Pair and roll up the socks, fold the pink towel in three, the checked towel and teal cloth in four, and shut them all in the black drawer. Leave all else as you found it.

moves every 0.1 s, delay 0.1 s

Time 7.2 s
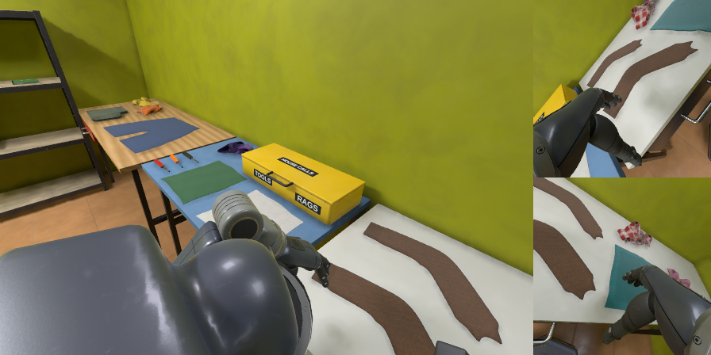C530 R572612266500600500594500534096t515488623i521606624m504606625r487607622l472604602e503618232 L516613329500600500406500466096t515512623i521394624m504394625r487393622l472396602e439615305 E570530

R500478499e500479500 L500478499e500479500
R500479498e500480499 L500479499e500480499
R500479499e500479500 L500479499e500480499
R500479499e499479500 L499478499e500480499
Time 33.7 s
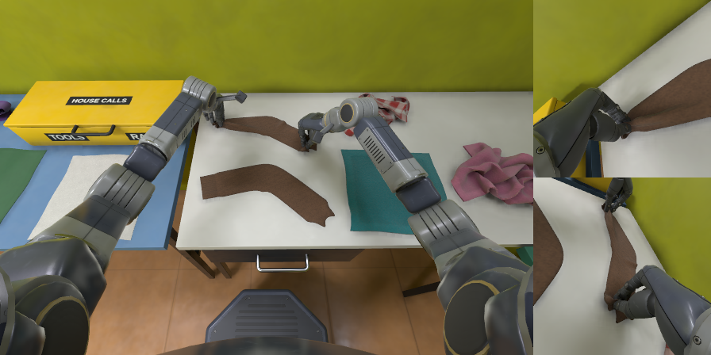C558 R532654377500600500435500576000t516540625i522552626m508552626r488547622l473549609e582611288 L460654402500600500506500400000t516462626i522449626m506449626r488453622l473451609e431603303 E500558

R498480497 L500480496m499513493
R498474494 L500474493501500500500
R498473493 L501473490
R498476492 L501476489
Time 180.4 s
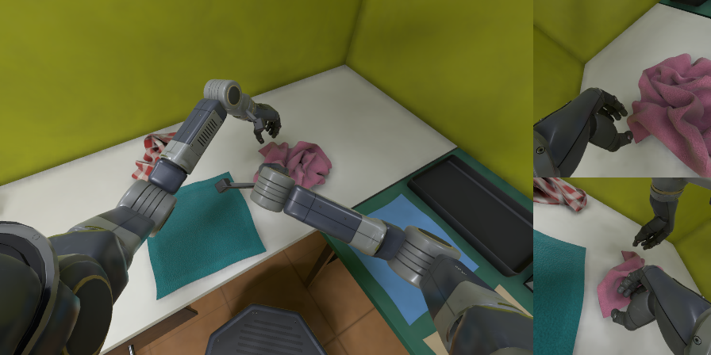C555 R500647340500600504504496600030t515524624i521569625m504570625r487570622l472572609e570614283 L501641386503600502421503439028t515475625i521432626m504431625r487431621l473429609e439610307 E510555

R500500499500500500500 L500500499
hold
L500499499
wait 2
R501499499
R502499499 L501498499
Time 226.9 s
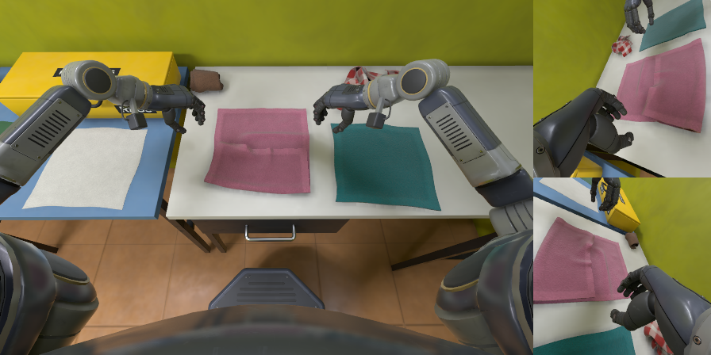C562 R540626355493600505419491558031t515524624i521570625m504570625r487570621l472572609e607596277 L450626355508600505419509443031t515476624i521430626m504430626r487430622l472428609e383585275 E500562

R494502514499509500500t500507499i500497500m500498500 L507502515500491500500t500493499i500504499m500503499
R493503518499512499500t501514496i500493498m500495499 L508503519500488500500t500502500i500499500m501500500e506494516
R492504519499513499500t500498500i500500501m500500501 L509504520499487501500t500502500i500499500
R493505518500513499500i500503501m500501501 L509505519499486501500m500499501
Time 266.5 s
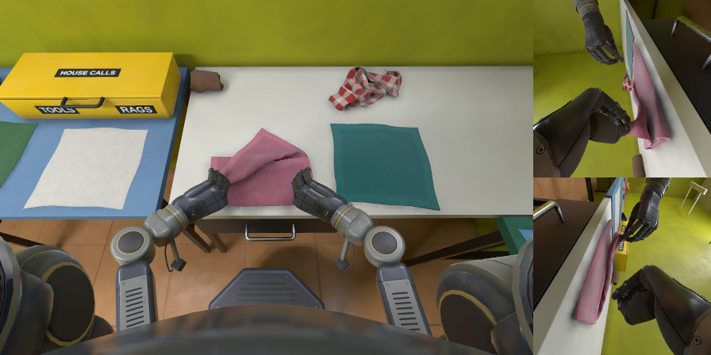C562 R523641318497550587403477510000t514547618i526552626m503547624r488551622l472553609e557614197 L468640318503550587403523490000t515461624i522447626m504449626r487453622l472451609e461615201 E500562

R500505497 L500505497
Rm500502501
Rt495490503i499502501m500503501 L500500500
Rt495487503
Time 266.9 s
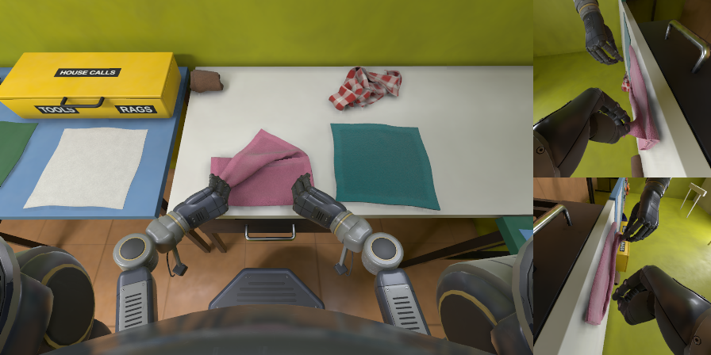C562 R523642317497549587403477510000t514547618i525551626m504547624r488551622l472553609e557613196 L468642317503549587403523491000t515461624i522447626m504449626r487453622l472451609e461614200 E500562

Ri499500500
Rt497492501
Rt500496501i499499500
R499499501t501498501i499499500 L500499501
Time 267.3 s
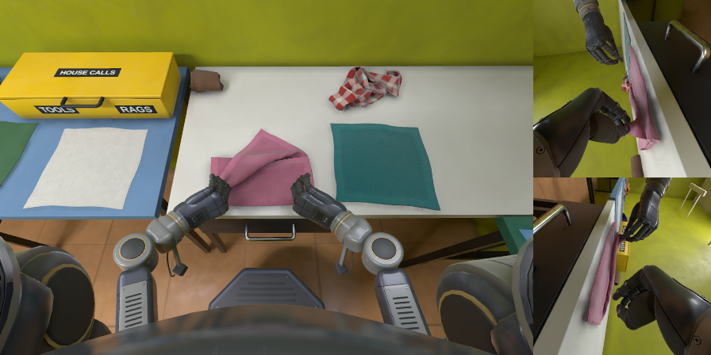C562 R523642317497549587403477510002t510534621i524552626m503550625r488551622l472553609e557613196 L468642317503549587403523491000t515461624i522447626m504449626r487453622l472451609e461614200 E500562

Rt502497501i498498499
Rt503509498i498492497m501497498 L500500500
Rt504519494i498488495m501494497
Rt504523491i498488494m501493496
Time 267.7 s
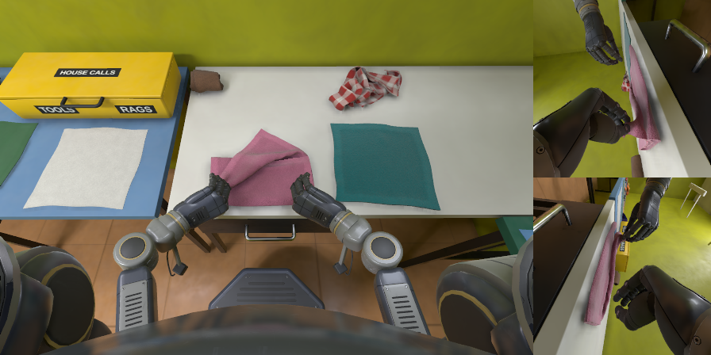C562 R523642317497549587403477510000t512537621i522546624m504549624r488551622l472553609e557614197 L468642317503549587403523491000t515461624i522447626m504449626r487453622l472451609e461615200 E500562

R499499501499499500500t503516494i498492496m500496498
R498495505497499499500t502504499i497503501m500504500r500506500l499506501
R498489511494499499500t501488503i499516503m499515501r500511500l499513500e503512516
R496483517490498499500t500479504i499525503m499518501r500515500l501513500e499522529
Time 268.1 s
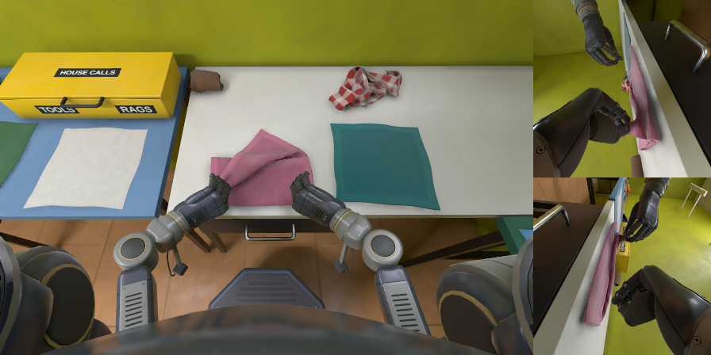C562 R523641318496551586403478509000t513543619i524544623m504550624r488552622l472554610e557615198 L468642317503549587403523491000t515461624i522447626m504449626r487453622l472451609e461615200 E500562

R494480521487498498500t501481504i500521502m500515501r500510499l501513499
R494481523486499497500i499513500m501509500r500509500l501509500
R494485523485499497500
R493490523485498497500l500502500
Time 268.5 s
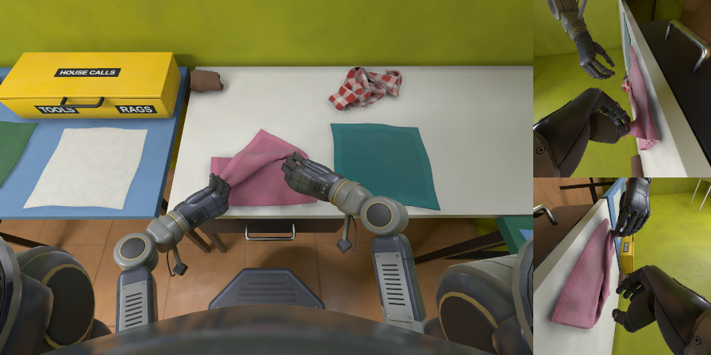C562 R520634326496565576402482510030t514524623i522569626m504568625r488567621l472571609e555626216 L468642317503549587403523491000t515461624i522447626m504449626r487453622l472451609e461614200 E500562

R492494523486495497500
R490497522487492496500
R489499522487489495500t501500501i499500500
R487500522487488495500
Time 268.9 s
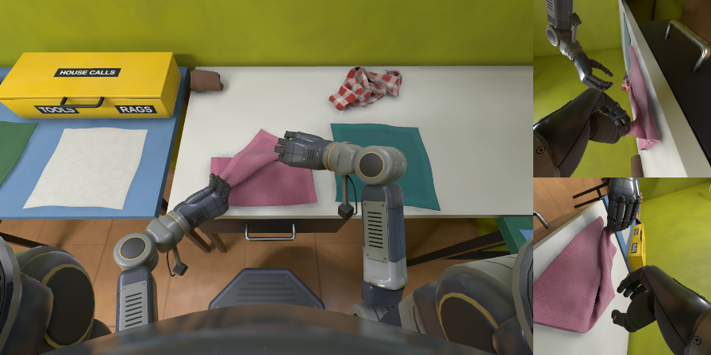C562 R516632337495581558401490504032t514523623i522570625m504570625r488570622l472573609e550632250 L468642317503549587403523491000t515461624i522447626m504449626r487453622l472451609e461614200 E500562

R486500522487488495500
R485501522488488495500
R484502522488488495500
R484503521488488495500
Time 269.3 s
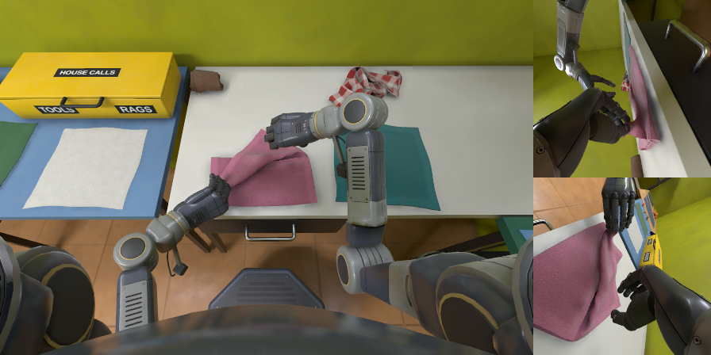C562 R511633346492591542401497489032t515523624i521570625m504570625r488570622l472573609e547629269 L468642317503549587403523491000t515461624i522447626m504449626r487453622l472451609e461614200 E500562

R484504521488488494500
R484504520488488494500
R485505519488488495500
R486507518489490497500
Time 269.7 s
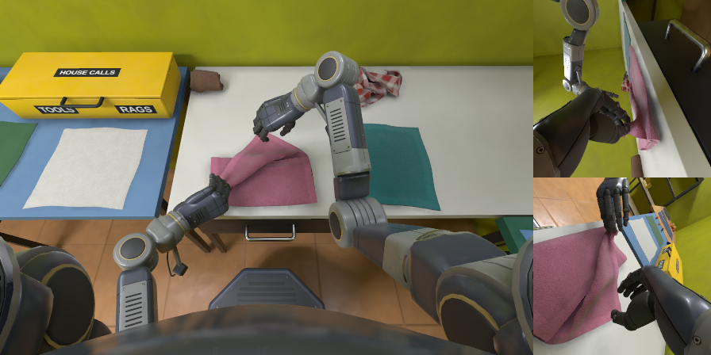C562 R503635355495598520405502469032t515523624i521570625m504570625r488570622l472573609e543615293 L468642317503549587403523491000t515461624i522447626m504449626r487453622l472451609e461614200 E500562

R487510516491491498500
R487515515493492499500
R488518514494494499500
R490519512494495500500
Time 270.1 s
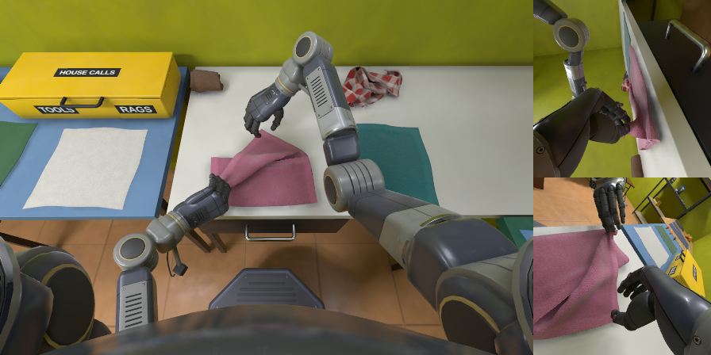C562 R498641362496600505410499456032t515523624i521570625m504570625r488570622l472573609e539602304 L468642317503549587403523491000t515461624i522447626m504449626r487453622l472451609e461614199 E500562

R492517509495495500500
R494513505497496500500
R497508502499498500500
hold
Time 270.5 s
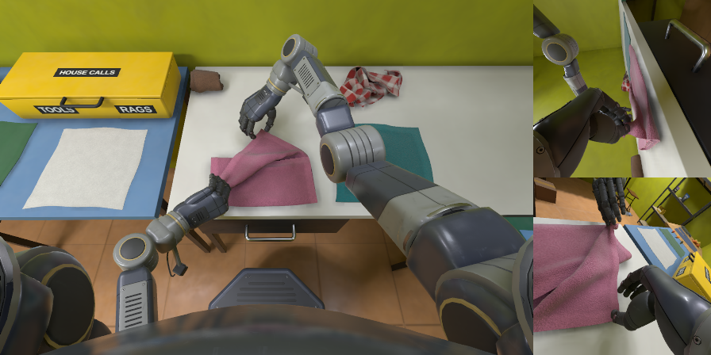C562 R494647366497600498413496450032t515523624i521570625m504570625r488570622l472573609e537591311 L468642317503549587403523491000t515461624i522447626m504449626r487453622l472451609e461614199 E500562

R501500499500500500500
hold
hold
hold
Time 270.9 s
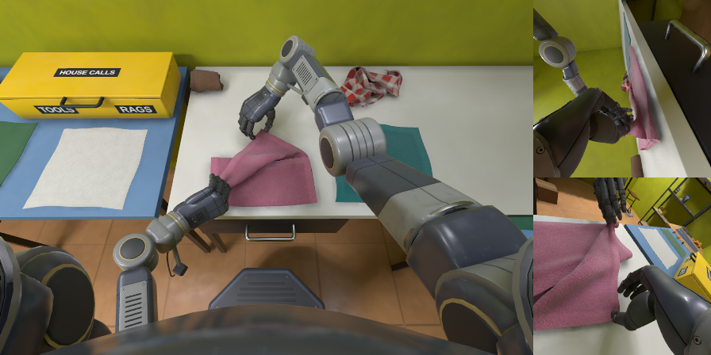C562 R494648366497600498413496450032t515523624i521570625m504570625r488570622l472573609e537590311 L468642317503549587403523491000t515461624i522447626m504449626r487453622l472451609e461614199 E500562

hold
hold
R501499498
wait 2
R501501497
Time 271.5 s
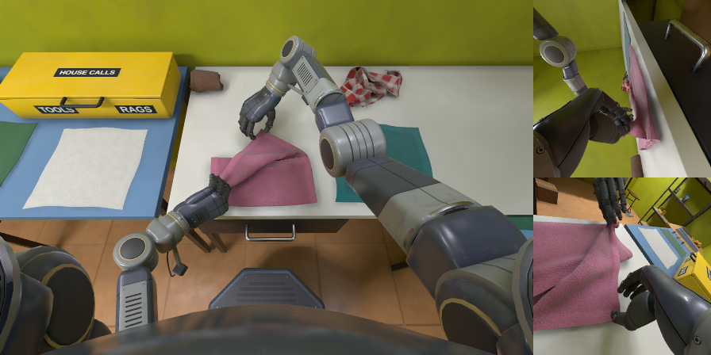C562 R494648366497600498413496450032t515523624i521570625m504570625r488570622l472573609e537591311 L468642317503549587403523491000t515461624i522447626m504449626r487453622l472451609e461614199 E500562

R502503496
R503506496500501500500
R504508496
R502508497500501500500
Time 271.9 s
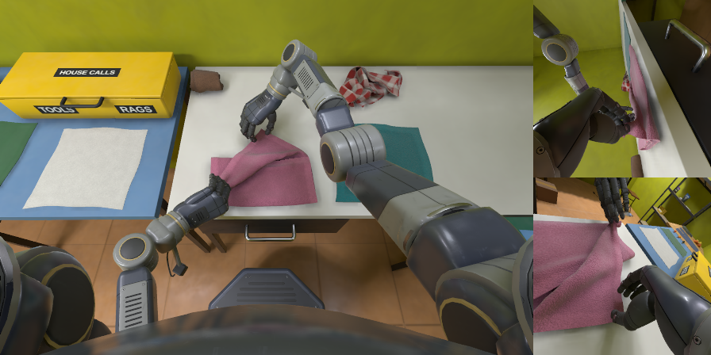C562 R496650365497600498413496451032t515523624i521570625m504570625r488570622l472573609e538594310 L468642317503549587403523491000t515461624i522447626m504449626r487453622l472451609e461614199 E500562

R501508498
R500505498
R500503499
Rt500501500
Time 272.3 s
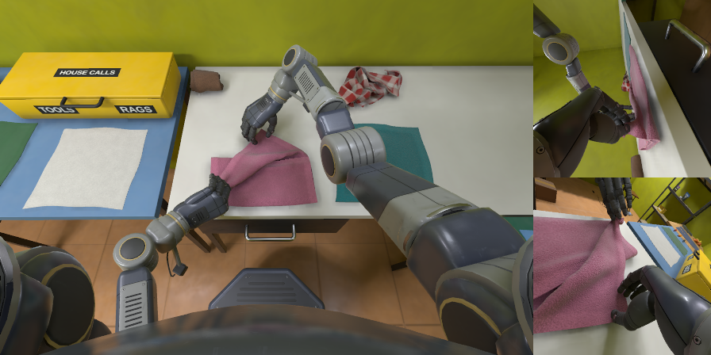C562 R496652365497600498413496452032t515523624i521570625m504570625r488570622l472573609e538594310 L468642317503549587403523491000t515461624i522447626m504449626r487453622l472451609e461614200 E500562

hold
hold
Rt500505500i500495500m500496500r500495500l500495500
hold
Ri500495500m500496500r500494500l500495500
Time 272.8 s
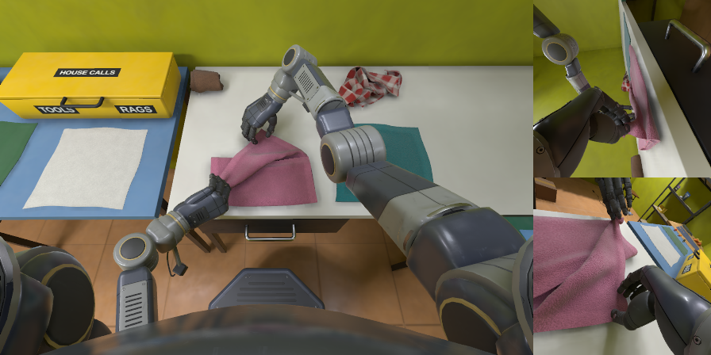C562 R496652365497600499413497452027t515526624i521567626m504567625r488567622l472569609e538594310 L468642317503549587403523491000t515461624i522447626m504449626r487453622l472451609e461614200 E500562

Rt500504500i500494500m500496500r500494500l500495500
Rt500504500i500494500m500496500r500494500l500495500
Rt500504500i500494500m500496500r500494500l500494500
Rt500505500i500493499m500496500r500494500l500494500
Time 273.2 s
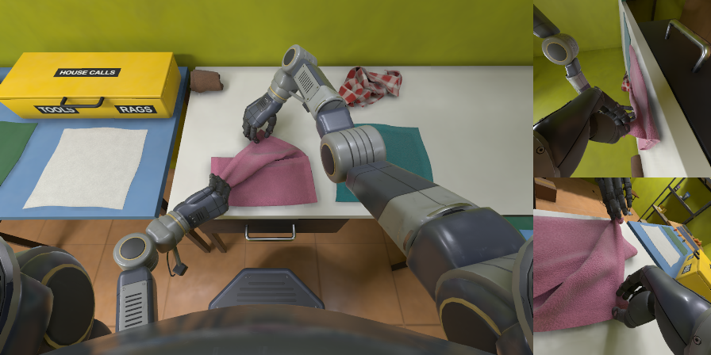C562 R496652365497600499413496452018t515529624i521562626m504563625r488560622l472563609e538594310 L468642317503549587403523491000t515461624i522447626m504449626r487453622l472451609e461614200 E500562

Rt500505500i500493499m500496500r500494500l500494500
Rt500505500i500493499m500496500r500494500l500494500
Rt500505500i500494500m500496500r500494500l501494500
Rt500505500i500494500m500496500r500494500l501494500
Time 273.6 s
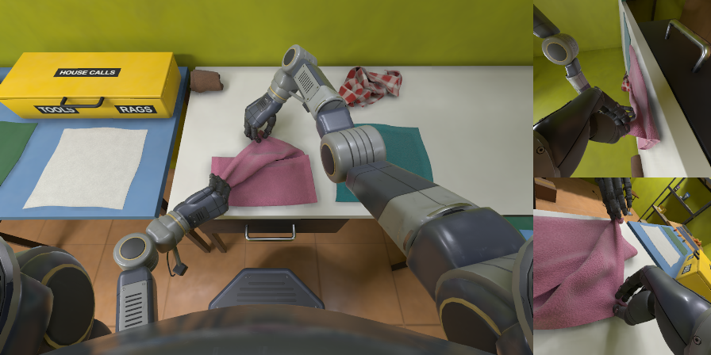C562 R495652365497600499413496452009t515533625i521556626m504558625r487553622l472556610e538594310 L468642317503549587403523491000t515461624i522447626m504449626r487453622l472451609e461614200 E500562

Rt500506500i500494499m500495500r500495499l500494500
R501504498t500507499i500492498m500495500
Rt500506499m500495500
Rt501502499i500497499m500494499
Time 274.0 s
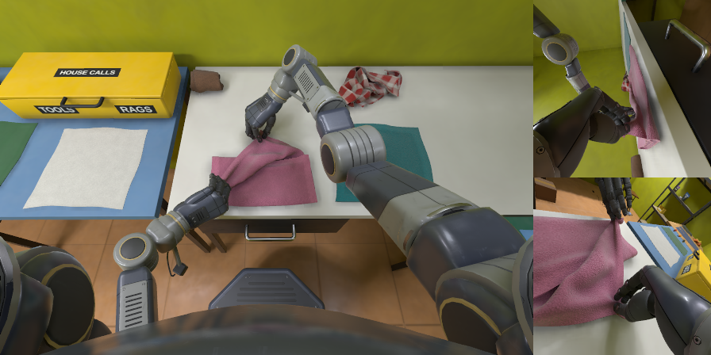C562 R495652365496600499413496452002t514536625i522553626m504554626r487547621l472549610e538594310 L468642317503549587403523491000t515461624i522447626m504449626r487453622l472451609e461614200 E500562

Ri499498499m500494499
R501504498t501505499i499496499m500498499
Rt502521493i498488496m500495497
Rt505535484i498481491m501491494
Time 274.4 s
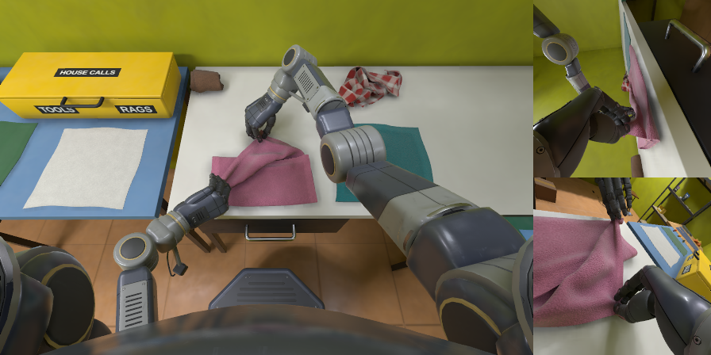C562 R495652365496600499413496451001t514536625i521552626m504552626r487547621l472549610e538594310 L468642317503549587403523491000t515461624i522447626m504449626r487453622l472451609e461614200 E500562

Rt507544475i497475487m501488493
hold
Rt507542476
hold
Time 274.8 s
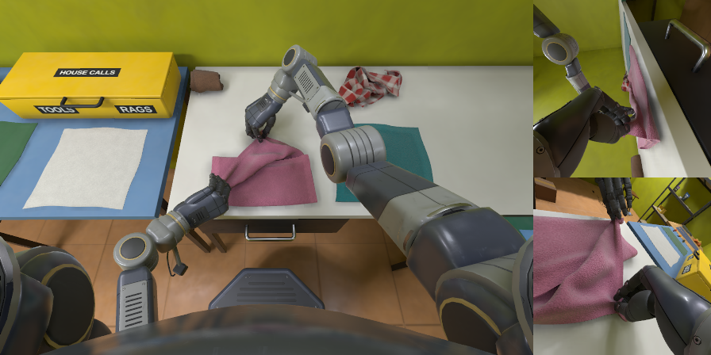C562 R495652365496600498413496452000t514538625i522552626m501552625r487547621l472549610e538594310 L468642317503549587403523491000t515461624i522447626m504449626r487453622l472451609e461614200 E500562

hold
hold
Rt507542476
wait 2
Rt507543476i496474487m504487494
hold
Rm501486493
hold
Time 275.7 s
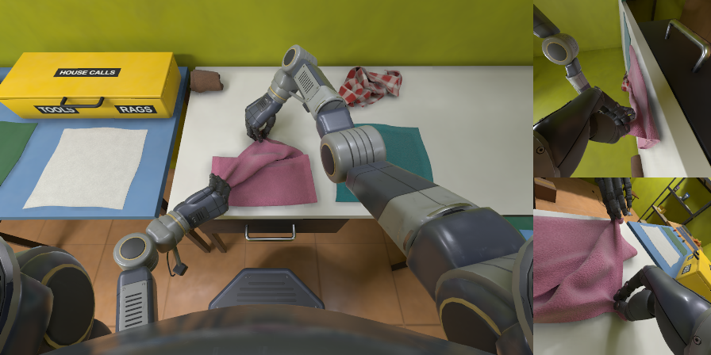C562 R495652365496600498413496452000t515539625i522552626m508553626r487547621l472549610e538594310 L468642317503549587403523491000t515461624i522447626m504449626r487453622l472451609e461614200 E500562

hold
hold
R502501498501502500500 L500497501t505462479i497523489m501511494
R504497497503504500500 L500494503499500500500t506460477i497525488m501512493
R507491495505506500500 L501490506497500500500
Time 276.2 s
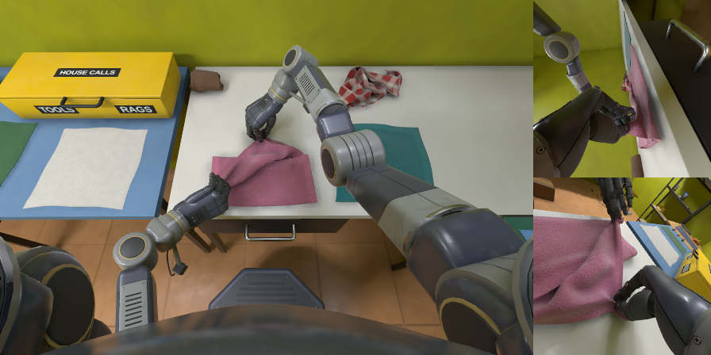C562 R496652365496600501411497454000t516541624i521547625m508553626r487547621l472549610e539598307 L468641318503550587403523491000t515460624i522447626m504449626r487453622l472451609e461615200 E500562

R509486494506508501500 L502488508496500500500
R510484493507509501500 L502487509496500500500t506459476i497527487m502512494
R510484493507509501500 L501488510496500500500
R509484493507508501500 L501489510496500500500t506459476
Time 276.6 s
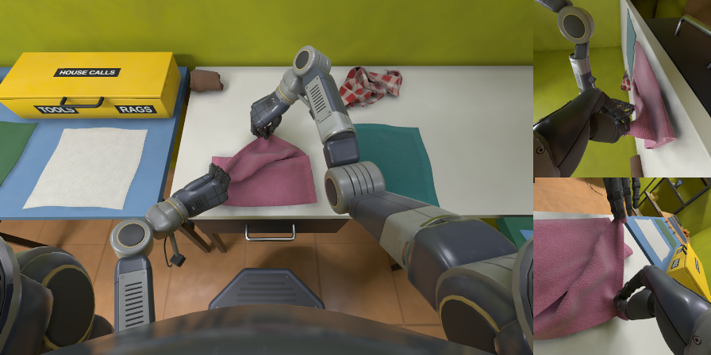C562 R500645363496599511406500466000t515542624i521547625m508554627r487547621l472549610e542610298 L469636322503555583403522489000t515460624i522448626m506450626r487453622l472451609e458619206 E500562

R509485493507508501500 L501488511496500500500m499513493
R510486492507509501500 L501489511496500500500
R510486492507509502500 L501490512496500500500t506458476
R510486492509509503500 L501490512496500500500t506458476i496527486
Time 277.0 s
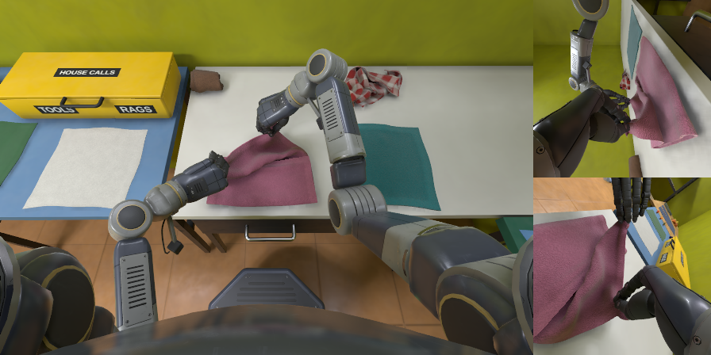C562 R504639360496597523402501478000t515542624i521547625m508554627r487547621l472549610e544618290 L469632327503561579403522488000t514458624i522447626m504457623r487453622l472451609e455625214 E500562

R510487492510509504500 L500490512497500500500
R510488491510509505500 L500491512497500500500m502507496
R511488491510509505500 L501491513496500500500
R511488491510509505500 L501491513496500500500
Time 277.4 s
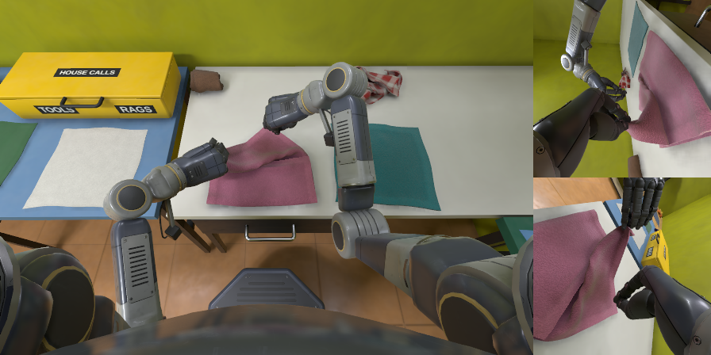C562 R509633357494592538400496492000t513545623i521547625m507552626r487547621l472549610e546624279 L469628333503565576403521486000t514455623i523447627m504456623r487453622l472451609e452629225 E500562

R511488491510510505500 L501492514497500500500
R511488490510510505500t504512496i499495498m497494497r500504500l501504500 L501492514497500500500
R511489489510509505500 L501492514496500500500
R511489489510509505500t504512496m498495497 L500492515496500500500
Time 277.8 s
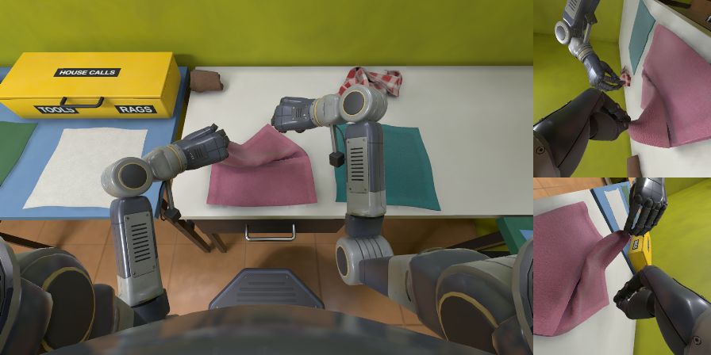C562 R513628354494585553401489506000t513544624i522550625m505552626r487550621l473552610e548629267 L470625339503569572403520485000t514455623i523447627m504456623r487453622l472451609e448632237 E500562

R511490489510509505500t504514494i499492496m500494497 L500493515497500500500
R510491490509508504500m500495497 L500494514497500500500
R509492491508507503500t503513494i499493496 L500494512497500500500
R507494493506505503500t503510496i499494498m500496498 L501496509
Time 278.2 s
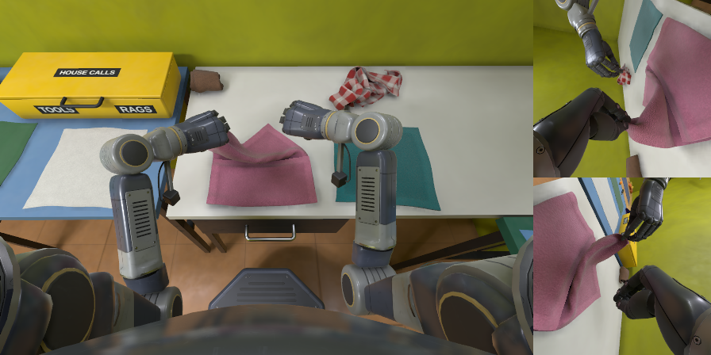C562 R518624350496576565403481516000t513545623i522550625m504551626r487551621l473553610e550632254 L470622346503573568403519484000t514455623i523447627m504456623r487453622l472451609e445632248 E500562

R504496495504503502500t502501499i499499500m500498499 L501497505
R502498498502502501500t501500500 L500498502500500500500
hold
R500500499i500498499
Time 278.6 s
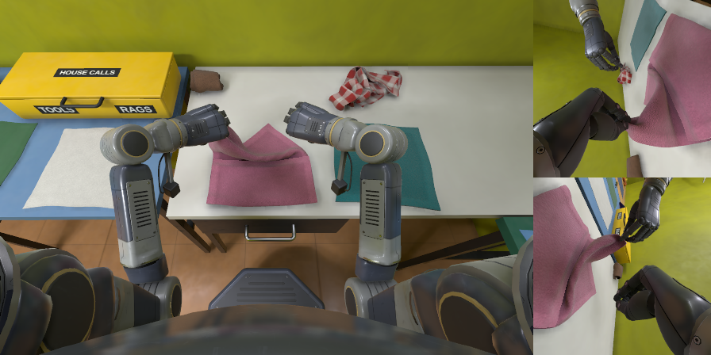C562 R519623349497574568404479519000t513542624i522551626m504551626r487551621l473553610e550632250 L470622348503574568403519484000t514455623i523447627m504456623r487453622l472451609e445632251 E500562

hold
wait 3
L501500498
Rt502503499
hold
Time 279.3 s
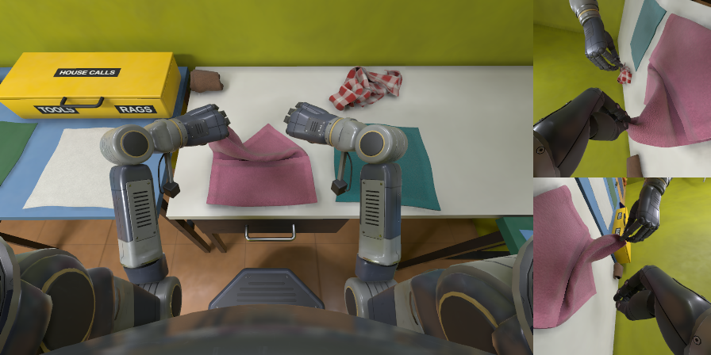C562 R519623349497574568404479518000t513542624i522551625m504551626r487551621l473553610e550632250 L470622347503573568403519484000t514455623i523447627m504456623r487453622l472451609e445632250 E500562

L500499499
hold
R499500500499499499500t501500500i500501500m500501500r500502501l499502500
R497501503498497498500t501490501i501511501m500510500r500510501l498510501 L499501500499500500500
R495503506496495498500t501478501i501522501m500518501r500521501l499520500 L498502502498500500500
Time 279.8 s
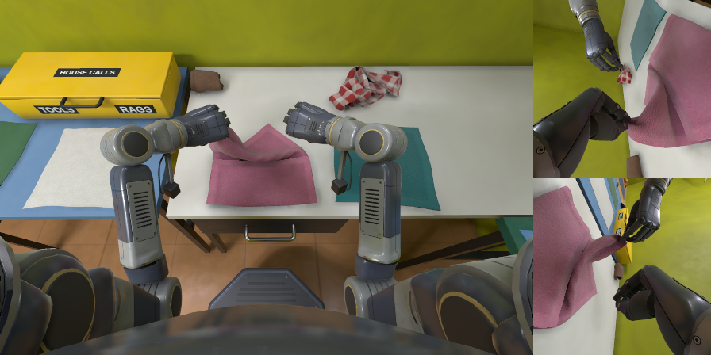C562 R519623350496575566403480517000t514540624i522554626m504554625r487554622l472556610e550632253 L470622347503574567403519484000t514455623i523447627m504456623r487453622l472451609e445632251 E500562

R493505509493493497500t501476500i500520500m500519500l501520500 L497503503498500500500
R492505511491492496500i499515500m500515500r501510499l501514499 L498504504498500499500
R492505511491492495500t501493500i498507499m500509499r500508499l501508499 L498504504498500499500
R492506511491491495500 L497504503498500500500
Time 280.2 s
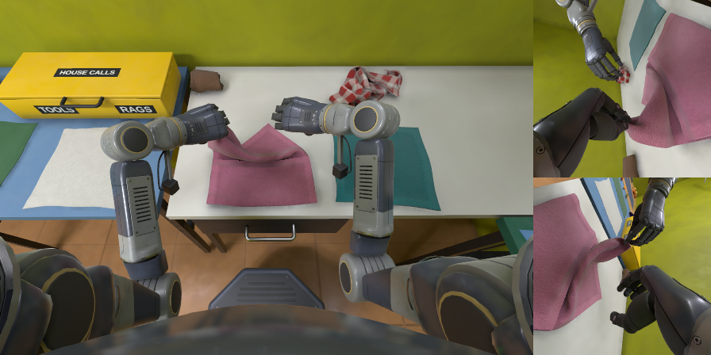C562 R515626354494583556401487508043t515517624i522575626m504575626r488573622l472577609e548630265 L469624349504576565403519483000t514455623i523447627m504456623r487453622l472451609e444632253 E500562

R491507510491491495500 L497504502498500500500
R491507509492491495500r500501500 L498504503498500500500
R492507509492492496500 L498504503498500500500
R492507510491492496500 L497505503498500500500
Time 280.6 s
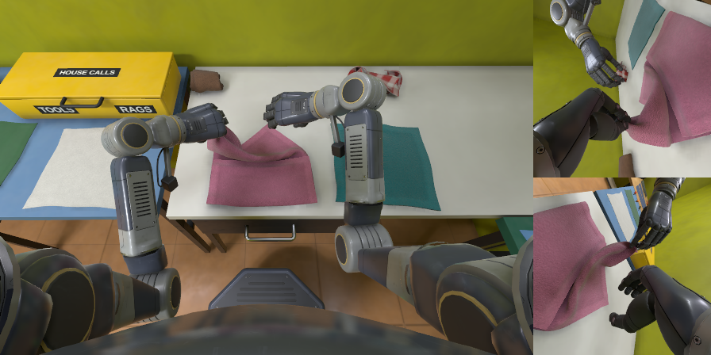C562 R511630359493590544400495495045t515517624i521576625m504577625r487577622l473579609e547625278 L468626351504578562403518483000t514455623i523447627m504456623r487453622l472451609e444632255 E500562

R492508509491491495500 L497505503498500500500
R492508508492491496500 L498505503498500500500
R492508508492492497500 L498505502498500500500
R492509507493492497500 L498505502498499500500
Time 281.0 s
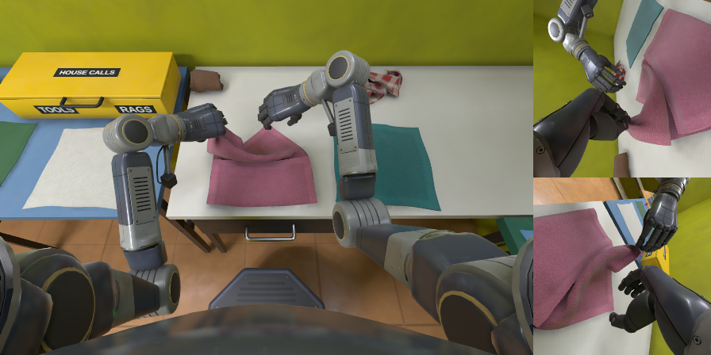C562 R508634362494595530402499483045t515517624i521576625m504577625r488577622l473579609e546618288 L467629352504580560403517482000t514455623i523447627m504456623r487453622l472451609e444631256 E500562

R492509507494493498500 L498505503497499499500
R493510507495493499500 L498505503497499499500
R493510507495493500500 L498505502498498499500
R493511506495493500500 L498506502498498499500
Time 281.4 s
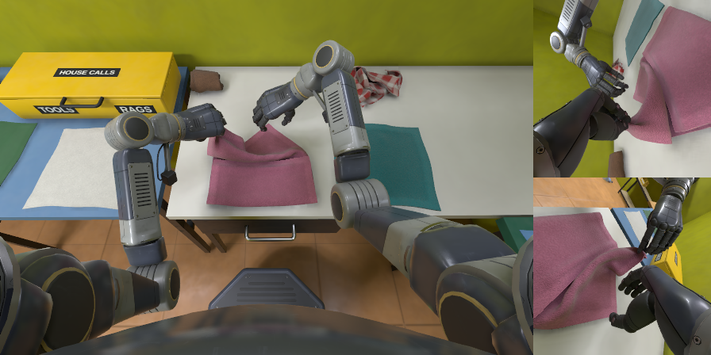C562 R504639365493598521404499472045t515517624i521576625m504577625r488577622l473579609e545613295 L466631354503582556404518480000t514455623i523447627m504456623r487453622l472451609e443631257 E500562

R493511506495493499500 L498506502498499499500
R493511506495493499500 L498506503498499499500
R493512506495493499500 L498506503497498499500
R493512505495493499500 L499505502
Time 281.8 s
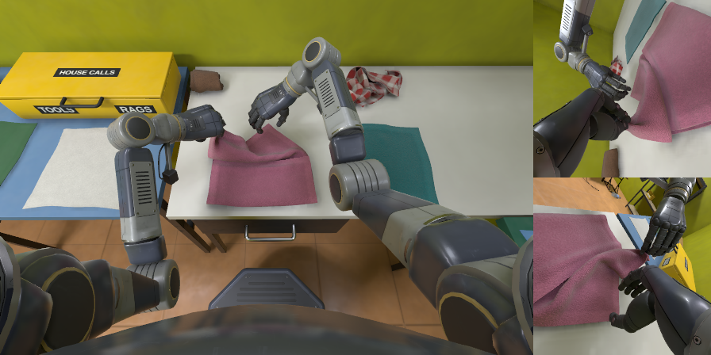C562 R502643368493599513407498463045t515517624i521576625m504577625r488577622l473579609e543607301 L465634355504584554404519477000t514455623i523447627m504456623r487453622l472451609e443631258 E500562

R494510504496494499500 L499505501498499500500
R496507502497496500500 L499504501498499499500
R498505501498497500500 L499502500
R499503500499498500500 L500501500
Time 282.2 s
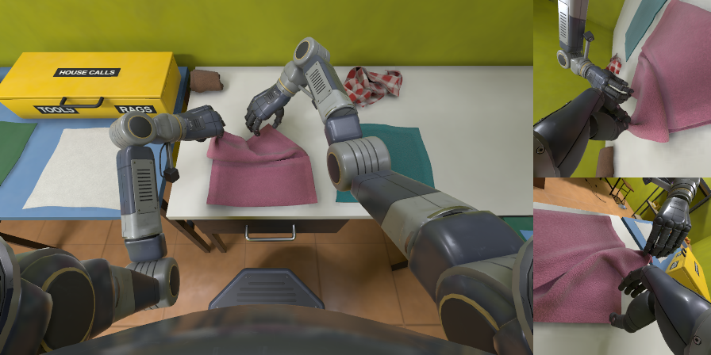C562 R499648369493600506411496455045t515517624i521576625m504577625r488577622l473579609e541598307 L464636356504586551405519475000t514455623i523447627m504456623r487453622l472451609e443631259 E500562

hold
hold
hold
R500501499
R500503499
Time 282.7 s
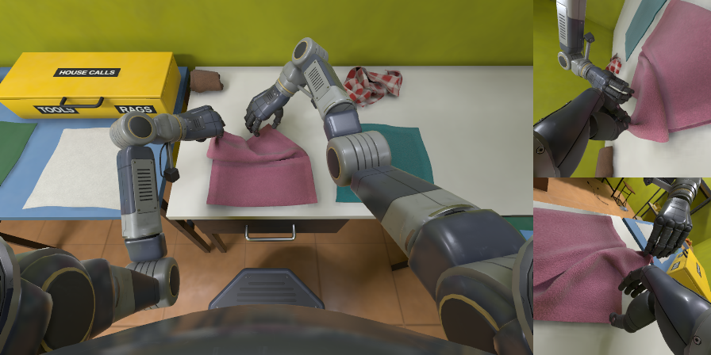C562 R499649370493600505411496454045t515517624i521576625m504577625r488577622l473579609e541596309 L464637356504586551405519475000t514455623i523447627m504456623r487453622l472451609e443631259 E500562

R500506499
R501507498
R501507498
R501506498
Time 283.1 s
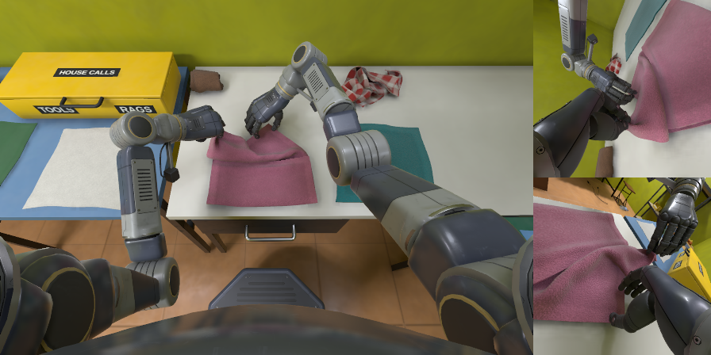C562 R499652370493600505411496454044t515517624i521576625m504577625r488577622l473579609e541596309 L464637356504586551405519475000t514455623i523447627m504456623r487453622l472451609e443631259 E500562

R500504499
R500504499
R500504498t499500500 L500500499
R501504498
